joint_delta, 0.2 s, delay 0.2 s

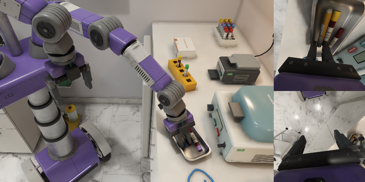R joints -37 37 -9 96 -14 58 38, 429 27 270, 0 0 -100, 0 100 0, 94. L joints 6 80 -18 38 -7 39 -26, 697 281 32, 34 10 -94, 33 92 22, 21. Torso joints 388. Camera 898 -142 714, -53 49 -69, 68 73 -1

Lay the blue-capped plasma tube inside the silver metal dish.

R500500500501500500500500 L495485499516499500501500
